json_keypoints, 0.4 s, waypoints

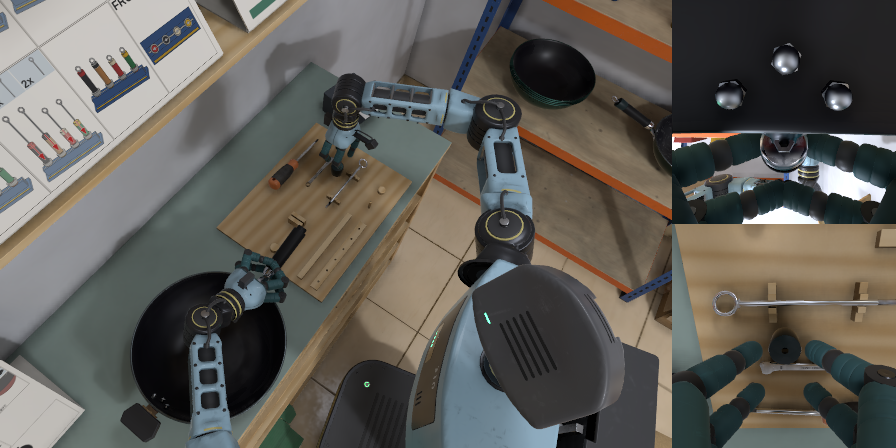R 445 -482 85, 0 0 -100, 24 97 0, 30, tips 18 -23 131, 19 23 131, -19 23 131, -19 -23 131. L 465 -137 114, -24 -90 -37, 97 -26 0, 19, tips 19 18 107, 19 -18 108, -19 -4 107, -19 4 106. Base. Camera 275 225 1090, 9 -46 -88, -93 -36 9
{"right": {"points": [445.1, -482.4, 205.0, 439.3, -506.9, 85.0, 451.2, -458.1, 84.9], "thumb": [18.3, -23.3, 131.3], "index": [18.6, 23.1, 131.3], "middle": [-18.6, 23.4, 131.3], "ring": [-18.6, -23.3, 131.3]}, "left": {"points": [494.2, -29.2, 158.7, 484.0, -141.9, 113.9, 445.9, -131.5, 114.0], "thumb": [18.6, 17.7, 107.5], "index": [18.6, -18.0, 107.5], "middle": [-18.6, -4.4, 106.5], "ring": [-18.6, 4.4, 106.1]}, "base": [0.0, 0.0, 0.000]}

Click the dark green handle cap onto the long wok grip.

{"right": {"points": [445.5, -481.5, 154.1, 439.7, -505.9, 34.1, 451.5, -457.2, 34.1], "thumb": [18.7, -23.9, 130.6], "index": [18.6, 23.8, 131.1], "middle": [-18.6, 24.1, 131.1], "ring": [-18.6, -23.5, 131.8]}, "left": {"points": [494.4, -28.6, 159.2, 477.0, -139.2, 114.3, 453.4, -132.8, 114.3], "thumb": [18.6, 0.7, 94.6], "index": [18.6, 6.7, 81.8], "middle": [-18.6, 16.3, 83.4], "ring": [-18.6, -15.4, 84.1]}}
